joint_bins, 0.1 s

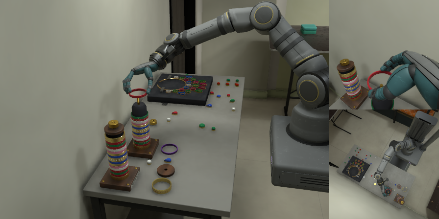R joints 43 46 39 79 43 47 -41, 610 25 235, -7 74 -66, 98 18 10, 51, tips 13 7 105, 17 65 105, 3 74 105. Torso joints 537. Base. Camera 262 980 709, 23 -85 -48, -97 -24 -4

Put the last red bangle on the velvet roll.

128 128 128 128 128 128 128 113 128 128 128 128 128 128 128 128 128 128 128 128 128
